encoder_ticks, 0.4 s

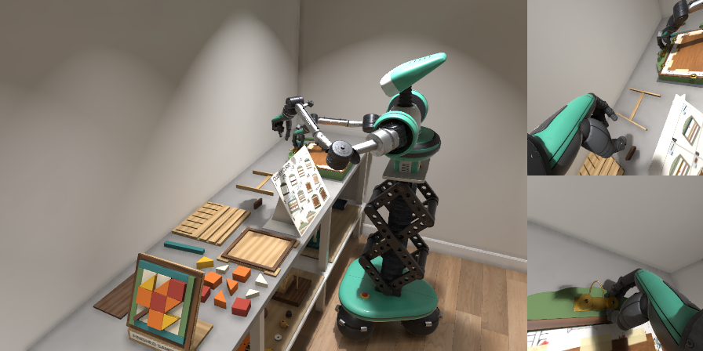R joints 51 33 -42 68 23 -69 51, 651 -311 74, 0 1 -100, 89 -46 0, 18, tips 14 30 124, 23 63 125, 6 63 124, -10 40 59, -21 39 54. L joints 77 58 -49 98 84 -81 1, 532 237 350, 0 0 -100, -82 57 0, 20, tips 15 -22 124, 15 -71 125, 6 -43 74, -10 -41 66, -21 -39 60. Torso joints 303. Base. Camera -193 2071 1089, 37 -82 -43, -91 -41 0
2632,2421,1570,2823,2307,1265,2626,18,14,30,124,23,63,125,6,63,124,-10,40,59,-21,39,54,2928,2704,1496,3167,3001,1124,2063,20,15,-22,124,15,-71,125,6,-43,74,-10,-41,66,-21,-39,60,303,0,0,2048

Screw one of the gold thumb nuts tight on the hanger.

2762,2208,1583,2516,2096,1039,3054,3,17,40,122,23,58,124,6,58,123,-10,41,57,-21,40,52,2929,2703,1496,3165,3000,1124,2062,20,15,-23,124,15,-72,125,6,-44,74,-10,-41,65,-21,-39,60,303,0,0,2048
